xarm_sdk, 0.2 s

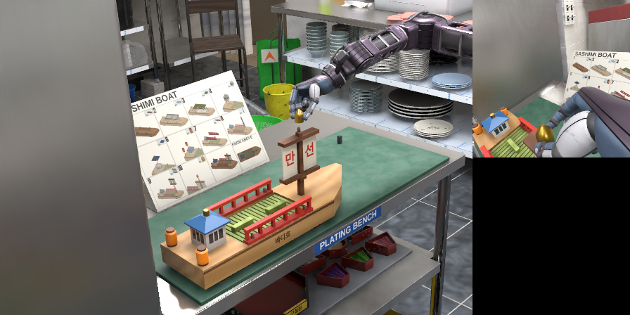R 549 100 1105, -3 75 -66, 100 4 1, 9, tips 13 23 105, 13 52 106, 5 37 54, -9 35 48, -18 35 44. Base. Camera -49 1428 1673, 46 -78 -42, -88 -48 -7
arm.set_servo_cartesian([549.3, 100.3, 1105.4, 179.5, -48.9, 92.7])
arm.set_gripper_position(97)
arm.move_thumb(12.8, 22.9, 104.8)
arm.move_index(12.7, 52.0, 106.1)
arm.move_middle(5.1, 37.3, 54.2)
arm.move_ring(-8.8, 35.3, 48.0)
arm.move_little(-18.2, 34.9, 43.7)
base.move(0.0, 0.0, 0.0)

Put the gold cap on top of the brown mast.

arm.set_servo_cartesian([549.3, 99.9, 1098.5, 179.4, -49.0, 92.8])
arm.set_gripper_position(0)
arm.move_thumb(13.7, 33.4, 102.2)
arm.move_index(14.2, 41.6, 103.1)
arm.move_middle(5.0, 37.3, 54.1)
arm.move_ring(-8.5, 35.0, 48.2)
arm.move_little(-17.8, 34.9, 43.6)
